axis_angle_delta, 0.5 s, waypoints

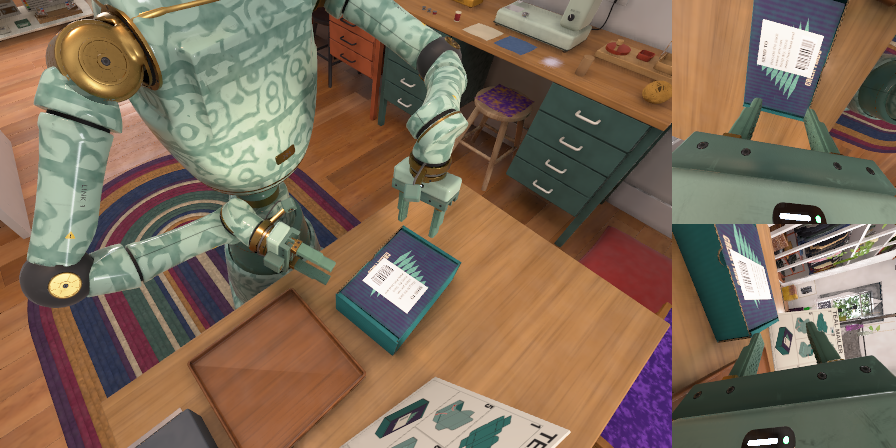R 390 -147 140, 95 22 -20, 21 -1 98, 60. L 479 32 190, 11 -11 -99, -99 3 -11, 60. Base. Camera 630 -404 746, -39 47 -79, 77 63 0

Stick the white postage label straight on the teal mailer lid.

right position: 0.0 0.0 0.0
left position: 0.2 0.9 0.5; rotation: 0.35 0.93 0.07 0.5
base: 0.0 0.0 0.0
